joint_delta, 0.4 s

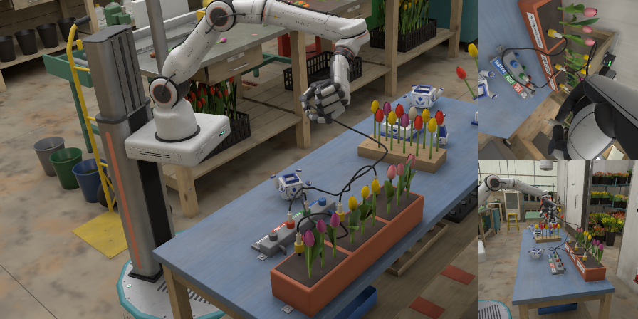R joints -6 37 69 -90 115 -21, 620 -136 312, -71 -56 -43, 71 -58 -40, 0, tips 24 52 153, 26 78 156, 10 64 89, -15 61 80, -31 59 72. Torso joints 517. Base. Camera 1178 -1551 997, -43 77 -47, 89 44 -11

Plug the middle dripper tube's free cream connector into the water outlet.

R498649457300560678501t506526486i505475483m500499500r500500500l501500500 B500500500
